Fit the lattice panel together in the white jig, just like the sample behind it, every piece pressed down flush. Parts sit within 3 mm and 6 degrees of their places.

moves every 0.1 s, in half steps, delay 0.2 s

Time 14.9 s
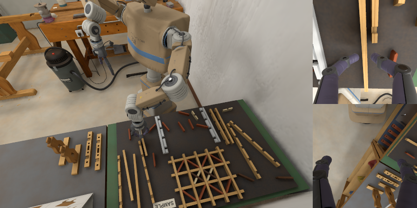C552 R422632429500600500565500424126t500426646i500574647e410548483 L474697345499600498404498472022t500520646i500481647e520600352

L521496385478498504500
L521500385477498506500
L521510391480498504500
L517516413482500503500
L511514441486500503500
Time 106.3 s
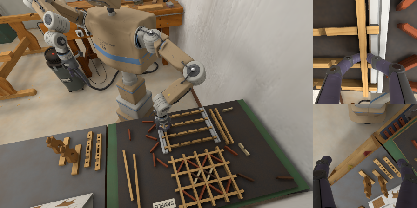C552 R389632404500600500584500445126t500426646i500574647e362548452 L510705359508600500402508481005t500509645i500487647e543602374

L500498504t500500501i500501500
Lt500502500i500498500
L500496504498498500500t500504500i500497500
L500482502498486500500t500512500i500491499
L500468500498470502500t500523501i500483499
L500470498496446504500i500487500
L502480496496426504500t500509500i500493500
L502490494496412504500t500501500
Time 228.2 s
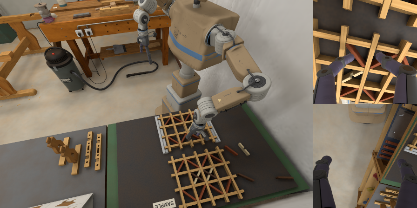C552 R482632455500600500544500410126t500426646i500574647e482548510 L554698341500600500410500455042t500530646i500471647e599601351

hold
hold
hold
hold
hold
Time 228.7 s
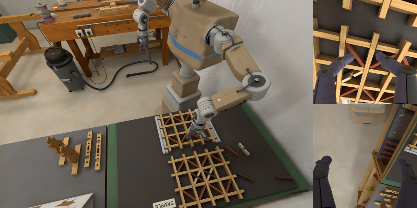C552 R482632455500600500544500410126t500426646i500574647e482548510 L554698342500600500411500455042t500530646i500471647e599601351

L514490497500498500500t500493500i500505500
L535486491500494500500t500490500
L566490481500488500500t500495500i500505500
L591494471500484500500t500496500i500505500
L611496465500482500500t500498500i500505500
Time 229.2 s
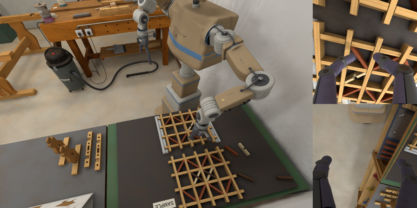C552 R481632455500600500544500410126t500426646i500574647e482548510 L561696339500600500413500451030t500522646i500475647e605599352

L617496463500482500500t500497499i500503499
L619496461500480500500t500490497i500514496
L624498460500480500500t500496499i500506499
L615508461500482500500t500492497i500512496
L605518466498482500500t500505502i500495502
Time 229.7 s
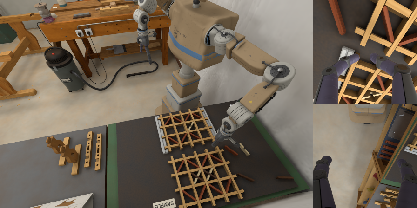C552 R482632455500600500544500410126t500426646i500574647e482548510 L591696328500600501422500437011t500514644i500486644e622593358

L576518476498486500500
L547514486498492500500i500492503
L523506494
L506500500500498498500
L500496504
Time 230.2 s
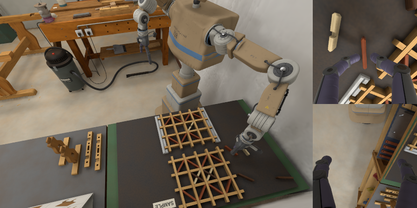C552 R481632455500600500544500410126t500426646i500574647e482548510 L609701322500600500429500429021t500519646i500482646e625592360

hold
L500500504t500495500i500505500
L500516504
L502532504498500502500t500495500i500505500
L502524502t500495500i500505500
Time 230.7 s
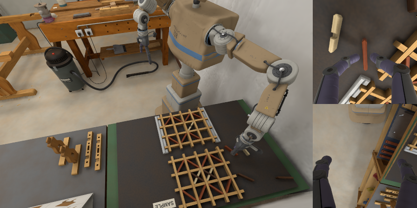C552 R482632455500600500544500410126t500426646i500574647e482548510 L608703322500600500430501429015t500516646i500484647e623593359

Lt500495500i500505500
L500496504500500500500t500495500i500505500
Lt500495498i500508497
Lt500484492i500524487
Lt500474484i500538474
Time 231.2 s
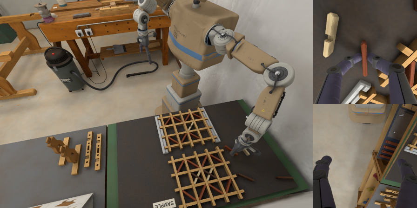C552 R481632455500600500544500410126t500426646i500574647e482548510 L609706322500600500430500429007t500511647i500488648e622594358

L502488502t500472482i500541471
L502476502t500472482
L502462502
L500454504500498500500t500473483i500541471
L493452509500488500500e521492512
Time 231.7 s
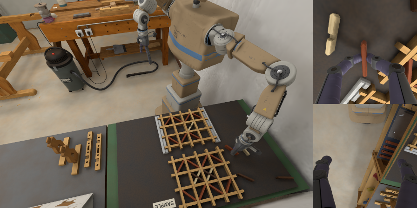C552 R481632455500600500544500410126t500426646i500574647e482548510 L609703322500600500430500429003t500509645i500489646e623593359

L485458517500474500500
L470474530500450500500
L457488543502430500500
L448496552502420500500
L443498556502414500500
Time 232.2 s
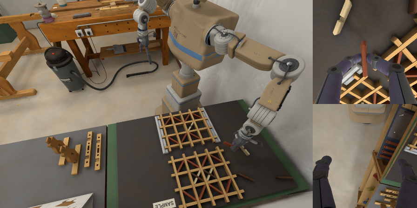C552 R482632455500600500544500410126t500426646i500574647e482548510 L604694326500600499451499413003t500509645i500489646e629590362

L443498558500414500500
L441498558500414502500
L441496558502412502500
L443498556502412500500
L446504552502414500500
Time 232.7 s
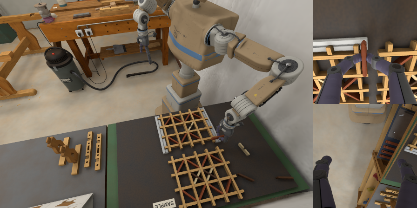C552 R481632455500600500544500410126t500426646i500574647e482548510 L589694340500600499526499403003t500509645i500489646e628591362

L450510548502420500500
L465512537502440502500
L478512524500460502500
L491506513500480500500
hold
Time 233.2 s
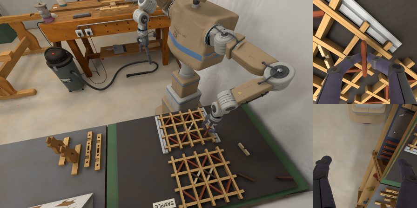C552 R481632455500600500544500410126t500426646i500574647e482548510 L577697352500600500580500440003t500509645i500489646e620595357

hold
hold
L504500500502500506500
L504502498505500508500
L504502498510500501500
L500502500512500495500
